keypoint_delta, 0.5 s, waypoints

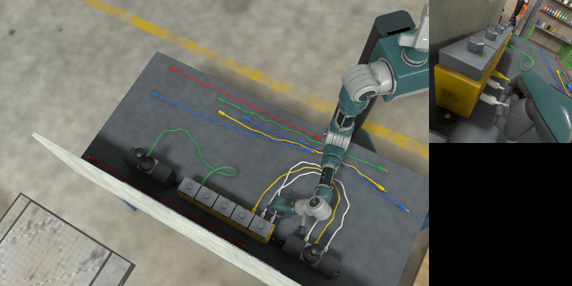R 93 1716 386, -30 94 -13, -84 -20 50, 0, tips 18 38 106, 19 53 108, 7 45 63, -10 43 56, -22 42 51. Base. Camera 1760, -8 92 38, 100 9 0

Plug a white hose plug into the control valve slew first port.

R495496490499500500499500499t504523484i506477482m500500500r500500500l500500500 B500500500
